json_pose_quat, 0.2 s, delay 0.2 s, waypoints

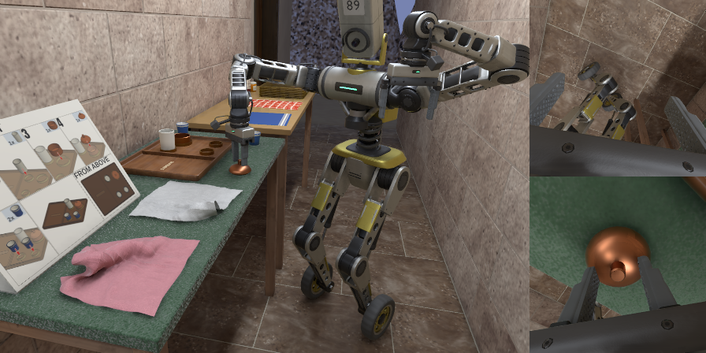R 495 -147 44, 0 1 -100, -10 -100 -1, 44. L 351 350 273, 0 0 -100, 71 -71 0, 110. Base. Camera 1247 798 480, -63 -68 -38, -74 67 1
{"right": {"position": [0.495, -0.147, 0.044], "rotation": [0.004, -0.999, 0.049, 0.001], "gripper": 0.044}, "left": {"position": [0.351, 0.350, 0.273], "rotation": [0.001, 0.924, 0.383, 0.002], "gripper": 0.110}, "base": [0.000, 0.000, 0.000]}

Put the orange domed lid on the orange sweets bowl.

{"right": {"position": [0.495, -0.147, 0.045], "rotation": [-0.001, -0.999, 0.047, 0.000], "gripper": 0.007}, "left": {"position": [0.350, 0.350, 0.273], "rotation": [0.001, 0.926, 0.377, 0.001]}, "base": [0.000, 0.000, 0.001]}
